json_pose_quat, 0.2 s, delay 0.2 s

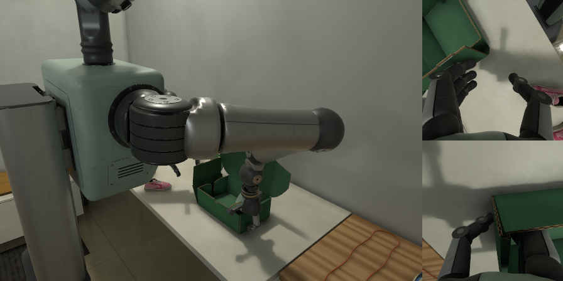R 479 -101 27, 9 6 -99, -1 100 6, 4, tips 0 -5 143, 23 17 146, 0 17 145, -23 17 146. L 449 237 119, -3 -43 -90, -80 54 -24, 60, tips 0 40 145, 23 -38 146, 0 -38 147, -23 -38 147. Base. Camera -161 -653 702, 59 71 -38, 78 -63 2
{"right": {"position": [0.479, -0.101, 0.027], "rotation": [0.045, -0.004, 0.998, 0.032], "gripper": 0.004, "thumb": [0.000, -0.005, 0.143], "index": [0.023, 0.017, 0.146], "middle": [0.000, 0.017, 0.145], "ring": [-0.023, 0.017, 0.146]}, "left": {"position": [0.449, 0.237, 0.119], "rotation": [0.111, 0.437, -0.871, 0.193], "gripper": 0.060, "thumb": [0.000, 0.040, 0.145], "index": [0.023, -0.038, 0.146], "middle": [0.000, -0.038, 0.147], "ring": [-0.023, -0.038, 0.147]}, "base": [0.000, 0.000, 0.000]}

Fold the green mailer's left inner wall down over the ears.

{"right": {"position": [0.479, -0.100, 0.028], "rotation": [0.046, -0.004, 0.998, 0.032], "gripper": 0.000, "thumb": [0.000, 0.010, 0.134], "index": [0.023, 0.009, 0.143], "middle": [0.000, 0.008, 0.143], "ring": [-0.023, 0.008, 0.143]}, "left": {"position": [0.464, 0.188, 0.126], "rotation": [0.052, 0.288, -0.929, 0.227], "gripper": 0.061, "index": [0.023, -0.038, 0.147]}}
